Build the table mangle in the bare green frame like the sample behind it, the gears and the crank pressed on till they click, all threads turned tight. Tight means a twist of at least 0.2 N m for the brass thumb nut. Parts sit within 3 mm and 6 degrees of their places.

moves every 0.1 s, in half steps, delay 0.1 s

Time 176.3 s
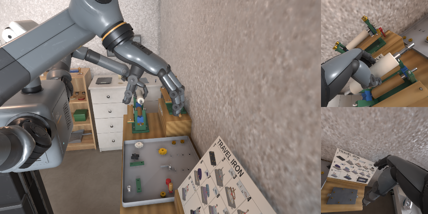C526 R496548347500600500598500479096t517487622i529606623m506607625r482607621e417546294 L466639565501600499401501486037t517481624i526427625m506427625r485426621e371551525

L491552514t502476494i499512497
L496574500m500508498
L498584498
L500566498t502475494
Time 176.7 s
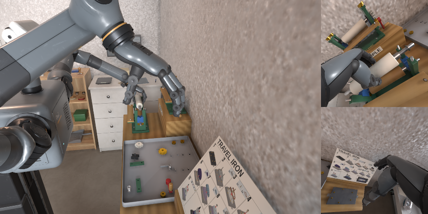C526 R496548347500600500598500479096t517487622i529606623m506607625r482607621e417546294 L464652569500600499401500486038t517481624i526427624m506427625r485427621e372558529

L500540500
L498514500
L498502496
hold
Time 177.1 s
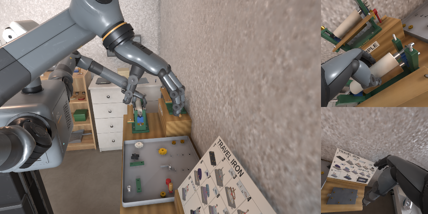C526 R496548347500600499598500479096t517487622i529606623m506607625r482607621e417546294 L464661569500600499401500486038t517481624i526427624m506427625r485427621e373565532

hold
hold
hold
L500498500504500500500
